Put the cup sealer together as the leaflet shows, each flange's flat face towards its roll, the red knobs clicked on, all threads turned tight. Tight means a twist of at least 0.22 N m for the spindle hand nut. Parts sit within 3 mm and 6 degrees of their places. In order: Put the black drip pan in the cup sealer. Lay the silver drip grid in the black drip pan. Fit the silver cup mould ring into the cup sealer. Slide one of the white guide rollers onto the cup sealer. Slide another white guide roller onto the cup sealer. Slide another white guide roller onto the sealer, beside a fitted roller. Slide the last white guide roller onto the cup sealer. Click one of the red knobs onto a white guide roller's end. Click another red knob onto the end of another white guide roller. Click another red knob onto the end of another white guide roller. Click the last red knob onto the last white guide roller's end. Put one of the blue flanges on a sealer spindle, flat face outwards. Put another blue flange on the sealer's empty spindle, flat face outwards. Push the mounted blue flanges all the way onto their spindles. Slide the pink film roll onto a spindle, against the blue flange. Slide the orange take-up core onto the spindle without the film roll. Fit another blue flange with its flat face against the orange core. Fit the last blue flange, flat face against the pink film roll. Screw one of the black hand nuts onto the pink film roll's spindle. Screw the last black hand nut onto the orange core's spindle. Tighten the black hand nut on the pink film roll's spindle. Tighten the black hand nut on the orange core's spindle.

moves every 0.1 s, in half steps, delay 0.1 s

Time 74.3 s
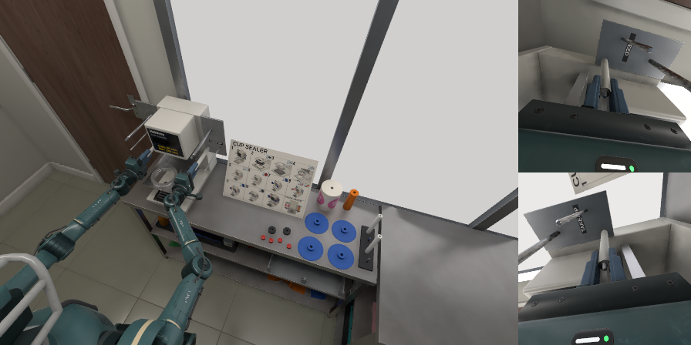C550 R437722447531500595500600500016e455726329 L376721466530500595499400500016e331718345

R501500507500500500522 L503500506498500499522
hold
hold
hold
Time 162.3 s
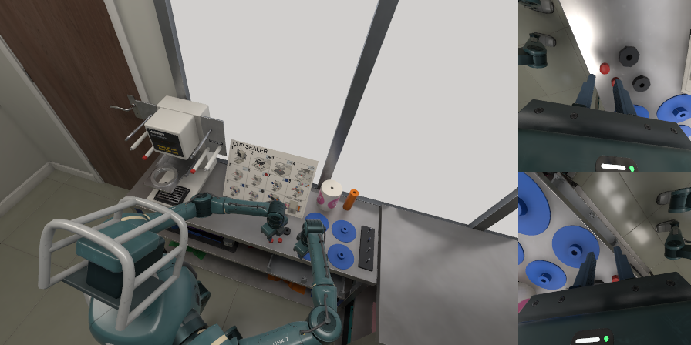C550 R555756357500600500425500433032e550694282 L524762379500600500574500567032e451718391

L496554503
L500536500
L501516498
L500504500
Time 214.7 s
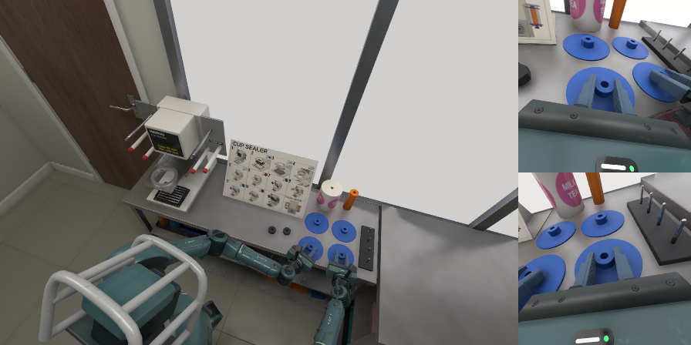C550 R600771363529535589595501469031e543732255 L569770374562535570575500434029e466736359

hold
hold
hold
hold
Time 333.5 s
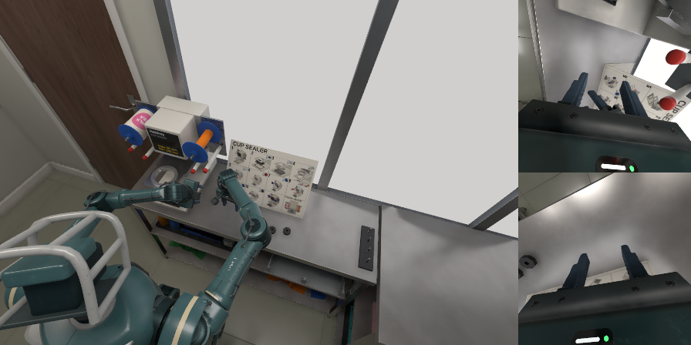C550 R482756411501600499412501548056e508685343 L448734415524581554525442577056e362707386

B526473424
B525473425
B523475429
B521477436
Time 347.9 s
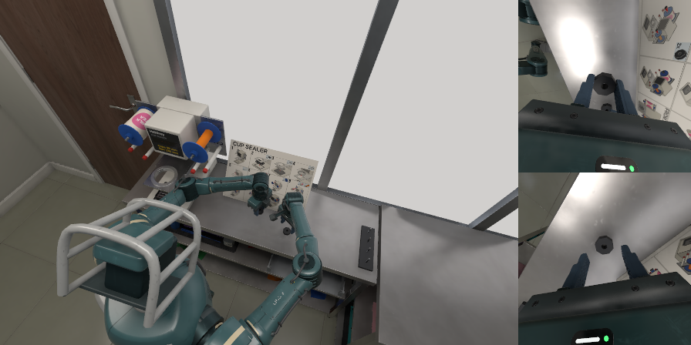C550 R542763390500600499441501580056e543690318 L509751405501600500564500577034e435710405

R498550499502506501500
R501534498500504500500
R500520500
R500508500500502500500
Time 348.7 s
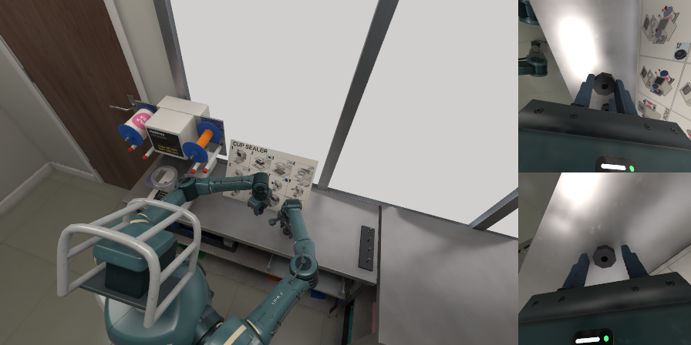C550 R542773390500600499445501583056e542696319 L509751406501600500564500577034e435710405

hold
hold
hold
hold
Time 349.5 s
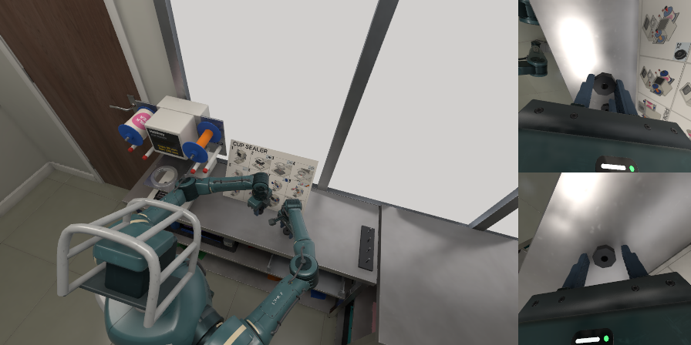C550 R542773390500600499445501583056e542696319 L509751406501600500564500577034e435710405

hold
R500500500500500500460
R500500500500500500460
R500500500500500500460
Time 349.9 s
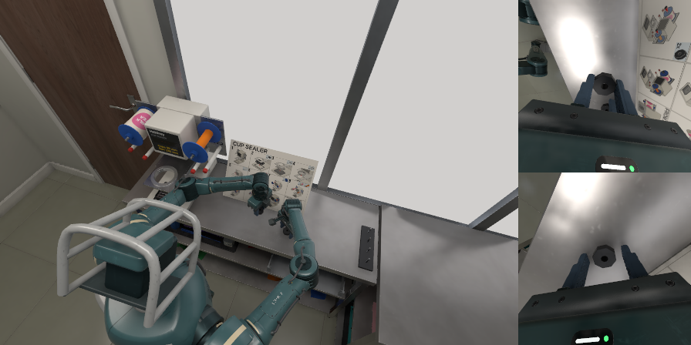C550 R542773390500600499445501583052e542696319 L509751406501600500564500577034e435710405

R500500500500500500460
R500500500500500500465
hold
hold
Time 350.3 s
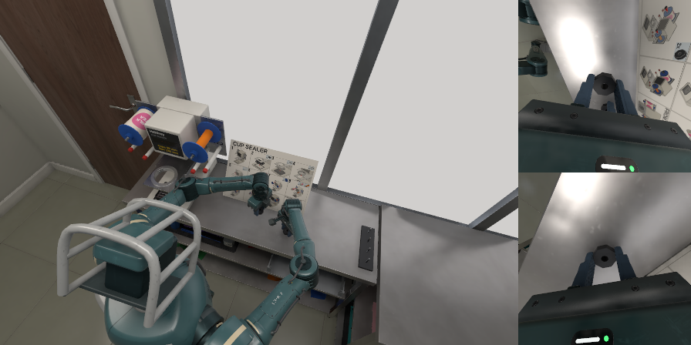C550 R542773390500600499445501583034e542696319 L509751406501600500564500577034e435710405

hold
hold
hold
hold
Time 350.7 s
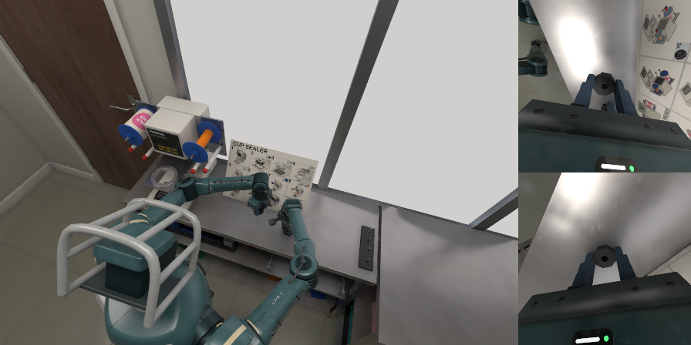C550 R542773390500600499445501583034e542696319 L509751406501600500564500577034e435710405

hold
hold
hold
hold
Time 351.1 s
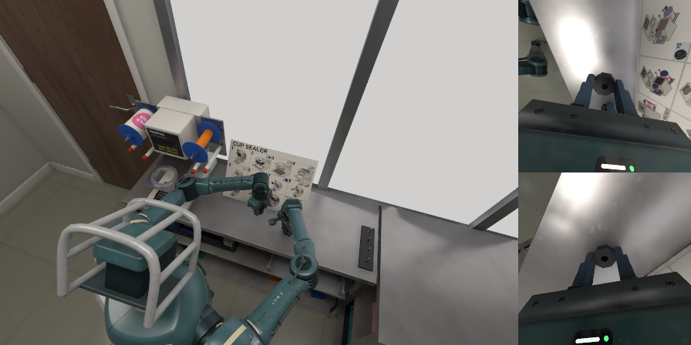C550 R542773390500600499445501583034e542696319 L509751406501600500564500577034e435710405

hold
hold
hold
hold
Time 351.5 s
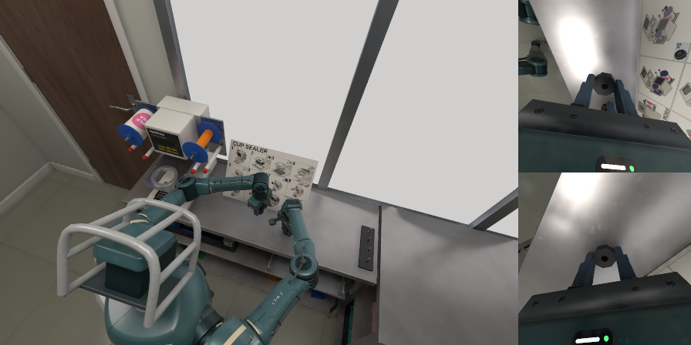C550 R542773390500600499445501583034e542696319 L509751406501600500564500577034e435710405

hold
hold
hold
hold
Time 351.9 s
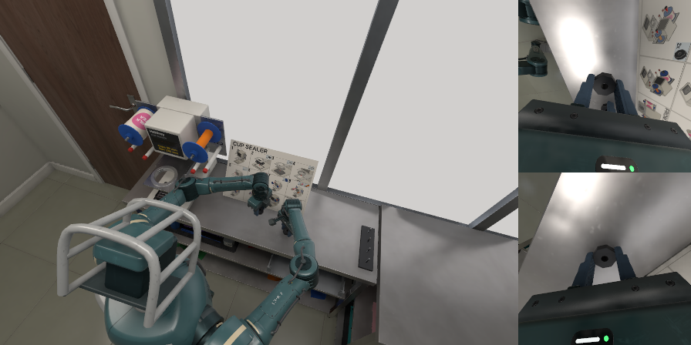C550 R542773390500600499445501583034e542696319 L509751406501600500564500577034e435710405

hold
hold
hold
hold
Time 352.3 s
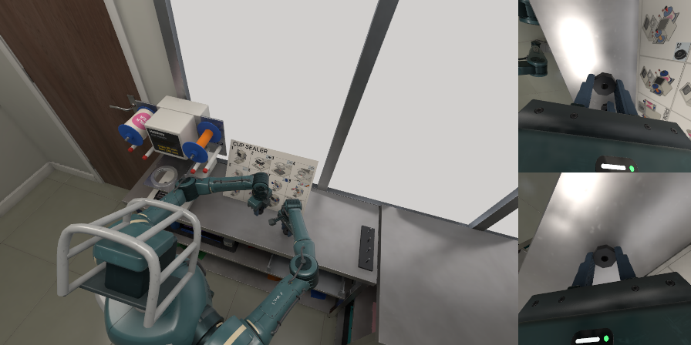C550 R542773390500600499445501583034e542696319 L509751406501600500564500577034e435710405

hold
hold
R500482500 L498494499501500498500
R500462500 L497488496505500496500
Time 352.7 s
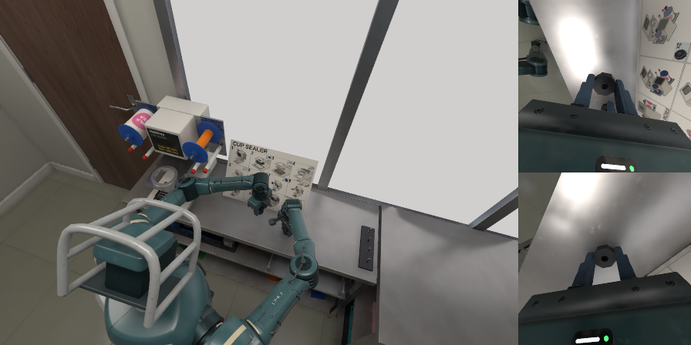C550 R542773390500600499445501583034e542696319 L509751406501600500564500577034e435710405

R505440498500496496500 L495478493510500490500
R510426499499492490500 L492466489515502485500
R520422497496486482500 L487454486519502481500
R528428495495480475500 L486444483524502477500
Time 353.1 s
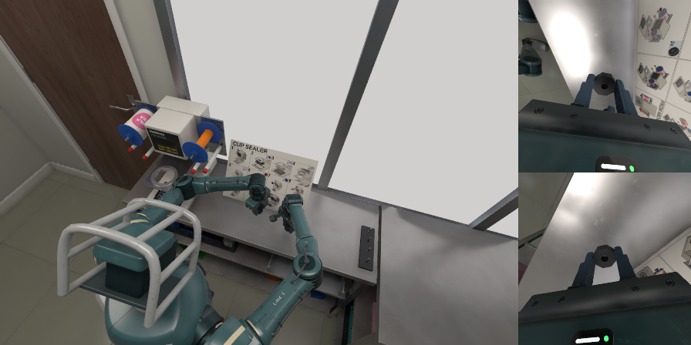C550 R544760390505600499442504581034e544687317 L508745404509599508564488576034e430710407

R534434496496478470500 L484440483528502474500
R537432495496476469500 L484438483528502474500
R534432496496476469500 L483436482528502474500
R534432496496478469500e495446488 L484436480527502476500
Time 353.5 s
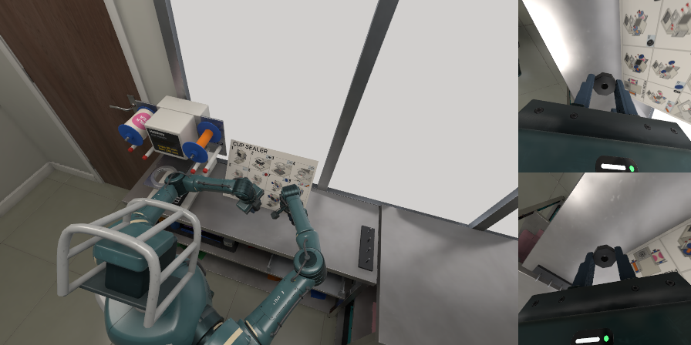C550 R550747389523597498432518571034e544679317 L505734400526593525561464571034e424708410

R536432497496476469500 L485438481527502476500
R536430497496476469500 L485440481527502476500
R534432496496478470500 L488448484523502478500
R533432497496478470500 L489460487517502484500
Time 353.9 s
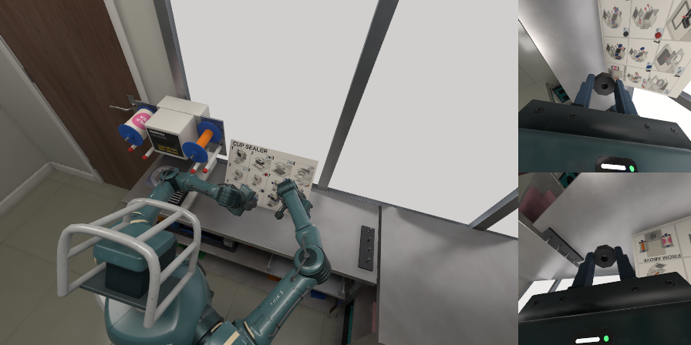C550 R557732388545589502427535558034e543668314 L501721396542580542553440560034e421704412

R532430499496476469500 L493472492512502491500
R532430499496476469500 L496482495508502493500
R533428497498476470500
R531430496497478471500
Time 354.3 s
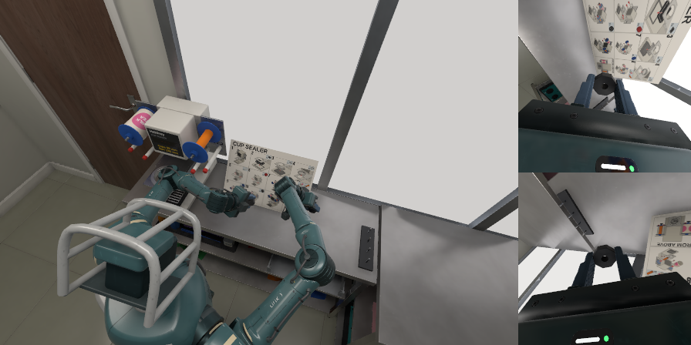C550 R564717388563577510428553544034e542660310 L500714394550571549548430553034e419702412

R530432498496478470500
R530432500496478470500
R525442500498480474500
R519452499498484478500 L501500498
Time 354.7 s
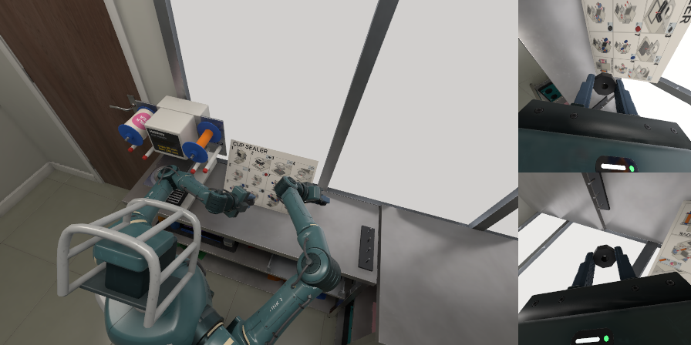C550 R571703387576563519435569531034e542652304 L500714394550571550548430553034e419702412

R513466500499490486500
R509480500500494491500
R504490500
hold
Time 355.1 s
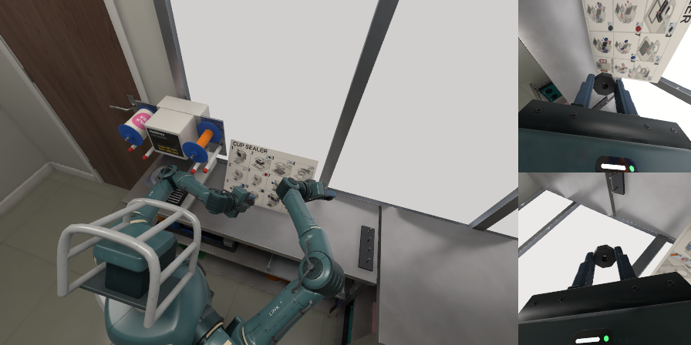C550 R574695387580554526441577525034e543649301 L500714394550571550548430553034e420702412

hold
hold
hold
hold
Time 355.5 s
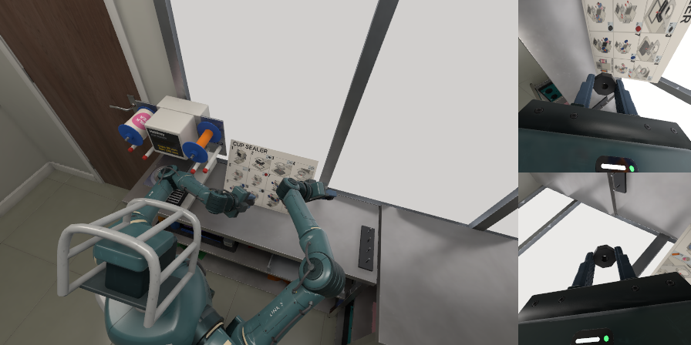C550 R575695387581553526441577525034e543649301 L500714394550571550548430553034e420702412

B499501501
B495504506
B488510513
B481515521
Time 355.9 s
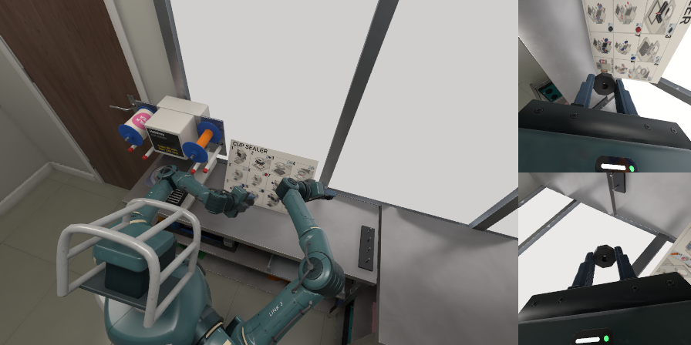C550 R573695388580553527441577525034e542649301 L499714394549571550548430553034e418702412

B475520527
B470524533
B466528538
B462530543
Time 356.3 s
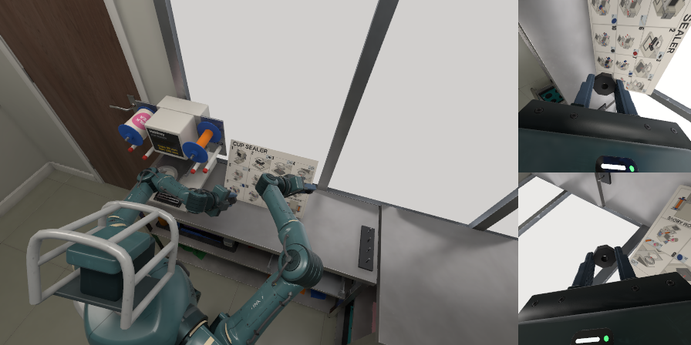C550 R553695396578553533439577520034e528649307 L478714396546571553543430556034e396702408

B458533546
B455534549
B454535550
B455535550
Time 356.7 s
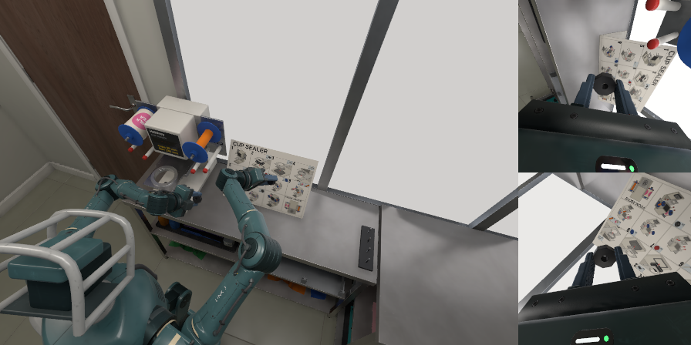C550 R516695405573553543437577512034e503649314 L442714396538571559535430562034e359702397

B456535549
B457534547
B460531544
B464528540
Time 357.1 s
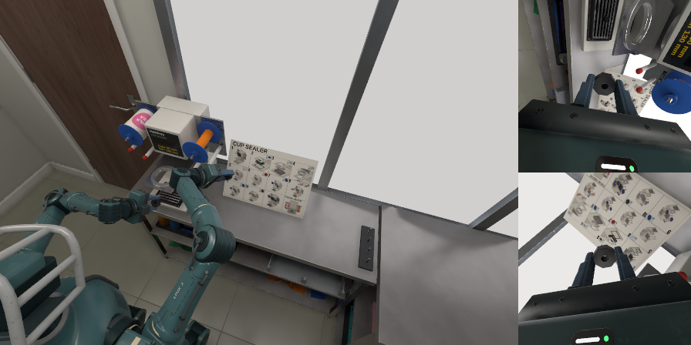C550 R475695410566553553436577502034e476649318 L402714390529571564526430566034e321702379

R502502501 B469524535
B474521529
B480517523
B487511515
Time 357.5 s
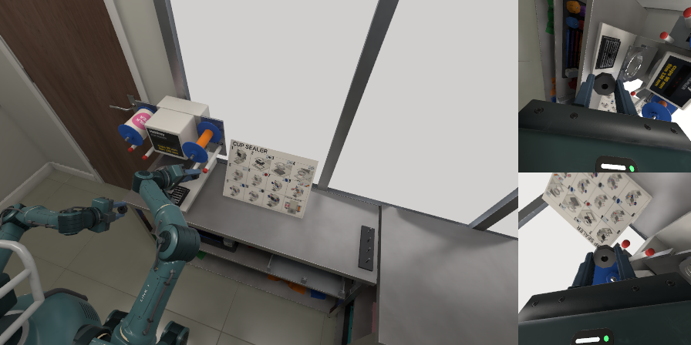C550 R442695410559553560436577495034e452649318 L372714381522571567518430569034e291702360

B493506508
hold
hold
hold
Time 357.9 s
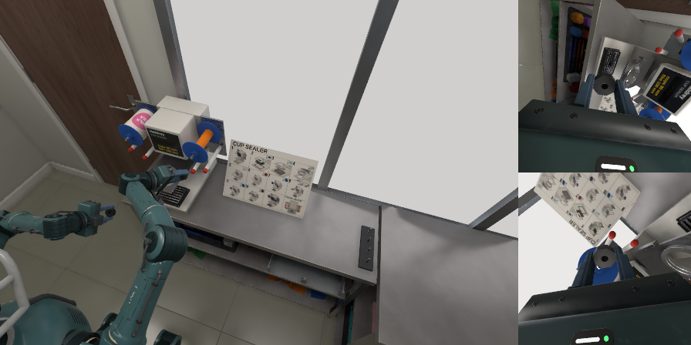C550 R436695409558553562436577494034e450649318 L367714379520571567517430569034e288702357

hold
hold
hold
hold
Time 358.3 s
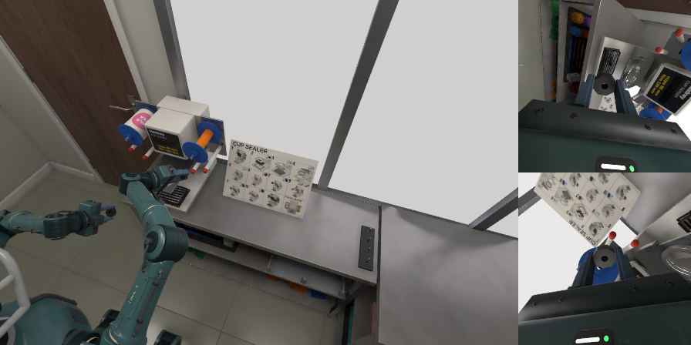C550 R436695410558553562436577494034e450649318 L367714380520571567517430569034e288702357

hold
hold
hold
hold
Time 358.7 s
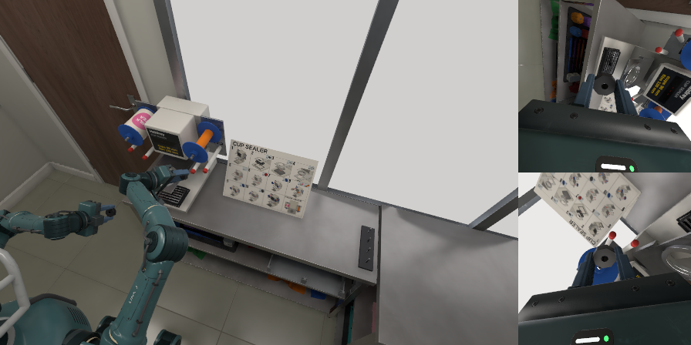C550 R436695409558553562436577494034e450649318 L367714380520571567517430569034e288702357

hold
hold
hold
hold
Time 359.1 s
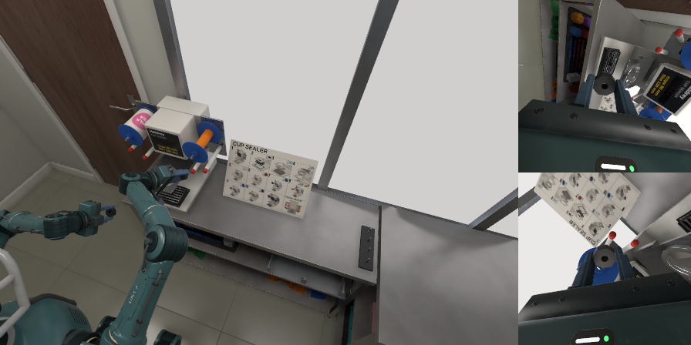C550 R436695409558553562436577494034e450649318 L367714380520571567517430569034e288702357

hold
hold
hold
hold
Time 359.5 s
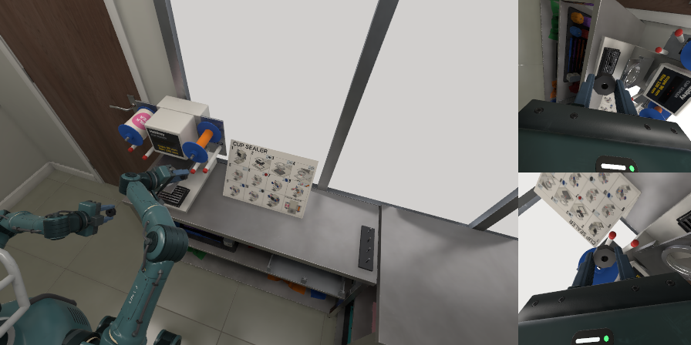C550 R436695409558553562436577494034e450649318 L367714380520571567517430569034e288702357

hold
hold
hold
hold
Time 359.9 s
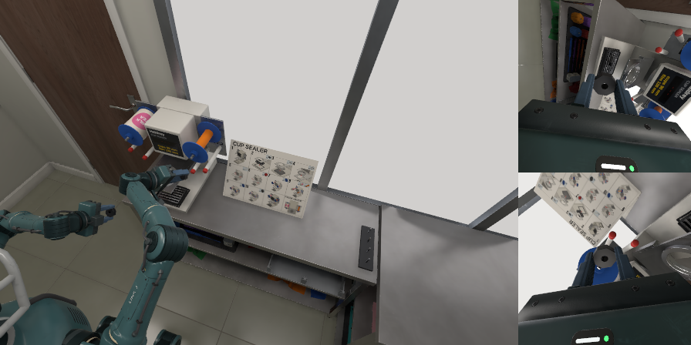C550 R436695409558553562436577494034e450649318 L367714380520571567517430569034e288702357

hold
hold
hold
hold
